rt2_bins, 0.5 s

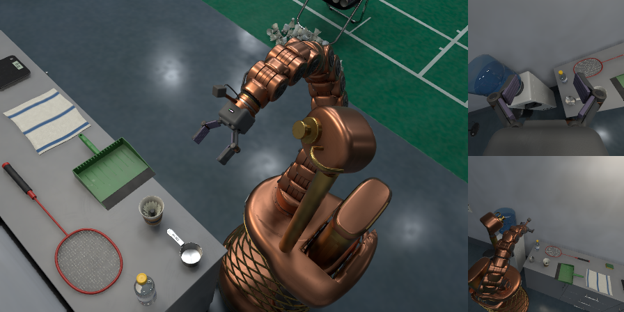R 179 390 641, -1 89 -46, 93 -16 -33, 96. Camera -172 774 1383, 33 -47 -82, -72 -69 10

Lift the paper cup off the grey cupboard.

0 157 159 40 119 73 115 0
